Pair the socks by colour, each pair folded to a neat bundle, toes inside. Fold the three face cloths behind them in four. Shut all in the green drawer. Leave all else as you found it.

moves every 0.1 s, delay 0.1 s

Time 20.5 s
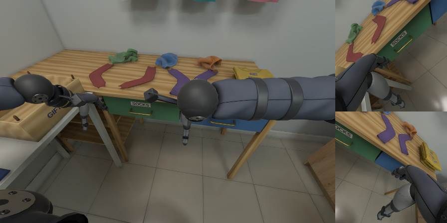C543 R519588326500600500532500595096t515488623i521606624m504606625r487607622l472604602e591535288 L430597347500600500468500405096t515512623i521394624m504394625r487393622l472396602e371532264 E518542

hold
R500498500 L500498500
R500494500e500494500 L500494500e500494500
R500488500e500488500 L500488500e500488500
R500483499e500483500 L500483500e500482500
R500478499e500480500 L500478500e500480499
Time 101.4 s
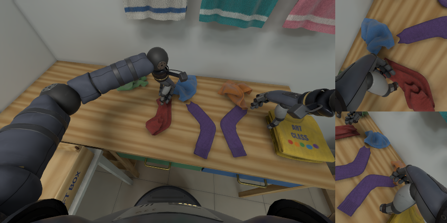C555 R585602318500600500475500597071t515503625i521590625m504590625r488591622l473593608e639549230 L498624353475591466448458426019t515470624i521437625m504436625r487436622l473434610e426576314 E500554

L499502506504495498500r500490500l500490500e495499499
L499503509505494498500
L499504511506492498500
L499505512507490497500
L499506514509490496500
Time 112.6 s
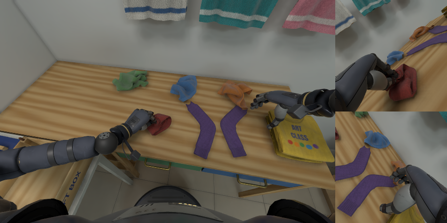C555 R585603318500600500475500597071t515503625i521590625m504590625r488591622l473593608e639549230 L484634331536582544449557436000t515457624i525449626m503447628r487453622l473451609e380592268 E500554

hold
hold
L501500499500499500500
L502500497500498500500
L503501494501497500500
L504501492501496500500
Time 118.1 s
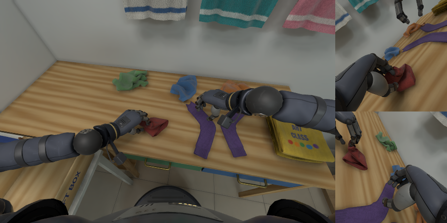C555 R532610327492599511439487578032t515521625i521568626m504568625r488569622l473568609e627566278 L477627321530589534442545432020t515471625i521436625m503436625r487435622l473433609e372581264 E500554

R467509504501494501500t500505500i500494500m500495500r500495500l500495500 L501507499504500496500
R467511504501495501500t500505500i500494500m500495500r500495500l500495500 L500507499504500497500
R466513504501495501500t500506500i500494500m500495500r500495500l500495500 L500508498504500497500
R466513503501495501500t500506500i500494500m500495500r500495500l500497500e475514522 L501508499505500496500
R466513503501495501500t500506500m500495500r500495500e475511521 L501508499504500496500
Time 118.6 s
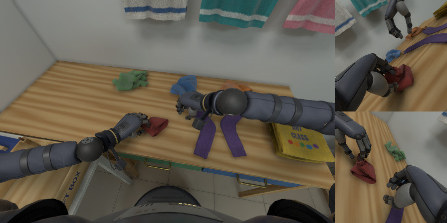C555 R514616329490599511431485571016t515529625i521559626m504560625r488561622l472560609e614574292 L477631321535585540445553436020t515471625i521436625m503436625r487435622l473433609e373586259 E500554

R468514503501495501500t499506500 L500508498504500497500
R469514503501495501500t499506500 L500508499504500497500
R472514503501495501500t500504499i500498499 L501508499504500497500
R474512502500496501500t500502500i501500500 L500507499503500497500
R478510502500497501500i500501500 L500506499502500498500
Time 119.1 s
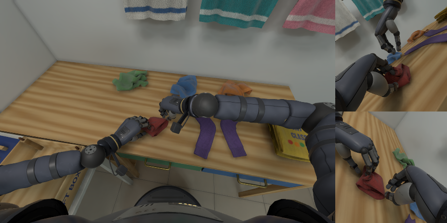C555 R497624331487599511425483564004t515537624i521555625m504556625r488557622l472559609e601581300 L478635320540579546448561440020t515471625i521436625m503436625r487435622l473433609e374592253 E500554

R482509502501498501500 L500505499502500498500
R488507501501498500500
R492504500 L500502500
L500501500501500500500
hold
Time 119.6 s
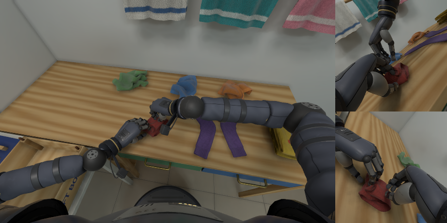C555 R490627331487598511423483562004t515537625i521557625m504556625r488557622l472559609e596584302 L478637320542577548450564442020t515471625i521436625m503436625r487435622l473433609e375594251 E500554

hold
hold
hold
R499503500499500500500
R499506500499500499500
R499509499499500498500
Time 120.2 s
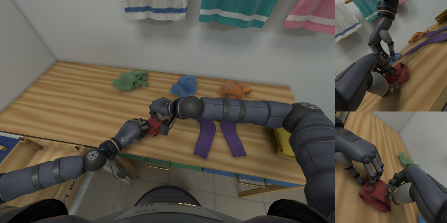C555 R490628331487599511423483562004t515537625i521557625m504556625r488557622l472559609e595584302 L478637320542577548450564442020t515471625i521436625m503436625r487435622l473433609e375594251 E500554

R499510499498500498500
R498511499498500498500
R498512500498500498500
R498511499498500498500e495499503
R499509499498500498500e495498504
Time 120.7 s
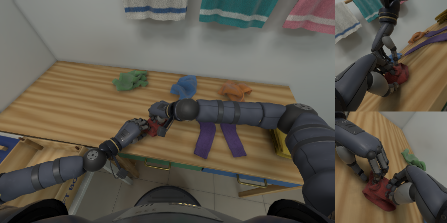C555 R489634331491599507423488562004t515537625i521557625m504556625r488557622l472559609e593585303 L478637320542577548450564442020t515471625i521436625m503436625r487435622l473433609e375594251 E500554

R499507500e496500502
R499505500499500499500e497502501
R500503500
hold
R500500500
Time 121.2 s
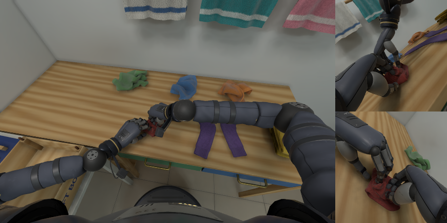C555 R489637331492600505422491563004t515537625i521557625m504556625r488557622l472559609e592585303 L478636320542577548450564442020t515471625i521436625m503436625r487435622l473433609e375594251 E500554

hold
hold
R500501500
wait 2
R500501500
hold
R500501500
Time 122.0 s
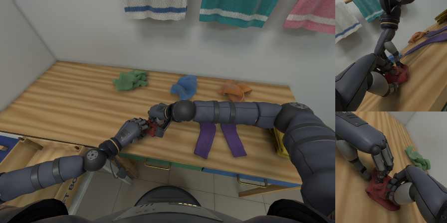C555 R489637331492600505423491563004t515537625i521557625m504556625r488557622l472559609e591586303 L478636320542577548450564442020t515471625i521436625m503436625r487435622l473433609e375594251 E500554

R500501500
R500502500
hold
hold
R500501500
hold
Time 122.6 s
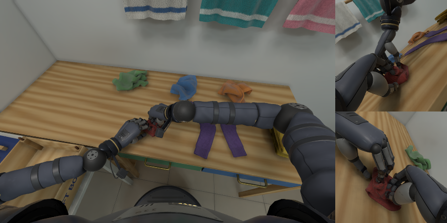C555 R489638331492600505423491563004t515537625i521557625m504556625r488557622l472559609e591586303 L478636320542577548450564442020t515471625i521436625m503436625r487435622l473433609e375594251 E500554

hold
R500501500
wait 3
R500501500
Rt500501499 L500499500
Ri501500500 L500498499501500499500
L499496498503499497500e500500494
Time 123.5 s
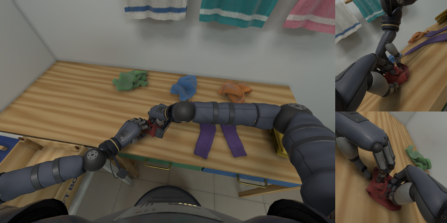C555 R489638331492600505423491563003t515538624i521556625m504556625r488557622l472559609e591586303 L478636320542576549450565442020t515471625i521436625m503436625r487435622l473433609e375594250 E500554

R500501500t500499500 L498494497504499496500e500501491
L497493497504500497500
L497493497503500498500
R500501500 L497493496502500498500
Ri499500500m500501500 L497493495
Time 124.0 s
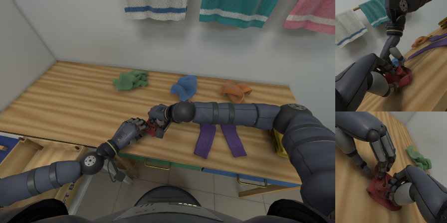C555 R489639331492600505423491563004t515537624i522556625m504556625r488557622l472559609e591587303 L476632319546571553454570446020t515471625i521436625m503436625r487435622l473433609e374593246 E500554

L495492494499500501500
R500501500 L494492494498500502500
Rr500497500l500497500 L494492493498500502500
R500502500t501504499i500497499m500499500r500494500l500494500 L494492493
Rt501506498 L495493494498500501500
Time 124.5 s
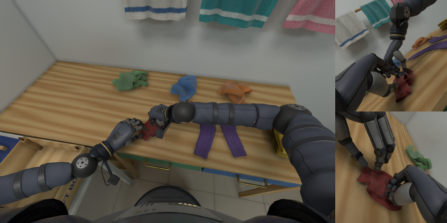C555 R488639331492600505423491563003t515538624i521556625m504556625r488554622l472556609e591587303 L473628315544573552452568444020t515471625i521436625m503436625r487435622l473433609e370587245 E500554

Ri500497499 L497496496
L498498498
hold
R500502500
hold
Rt500501500
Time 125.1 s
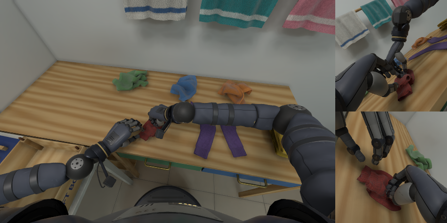C555 R488640331492600506422491562000t516541623i521554625m504555625r488551622l472553609e591587303 L472627314544574551452567444020t515471625i521436625m503436625r487435622l473433609e369584245 E500554

Ri500499500
R500502500
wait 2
Rt500500501
R500499500t500499500i500501500
R500497500t500499500r500499500l500499500
R501494500500500499500t500499500
R501489500
R501485500i500499500
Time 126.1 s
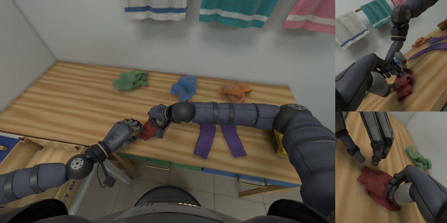C555 R489638331493600505422491563000t515540623i521555625m504555625r488551622l472552609e591586303 L472627314544574551452567444020t515471625i521436625m503436625r487435622l473433609e369584245 E500554

R501483500t500501500
R504482500
R508482500t500497501i500502501m500501501r500506500l500505500
R515482501
R512488501m500501500l500506500
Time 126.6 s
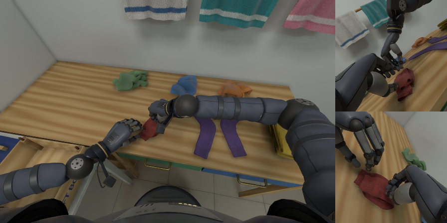C555 R491629331493600505422491562001t515539624i521555625m504556625r488553622l472554609e595581304 L472627314544574551452567444020t515471625i521436625m503436625r487435622l473433609e369584245 E500554

R506495501
hold
hold
R505498501t500499500i500502500m500501500r500502500l500501500 L501499501499500501500t500501500i500498500m501498500r500499500l500499500
R511495501t500490500i500510500m500510500r500510500l500509500 L502497502498500502500t500510500i500490500m501490500r500490500l500490500
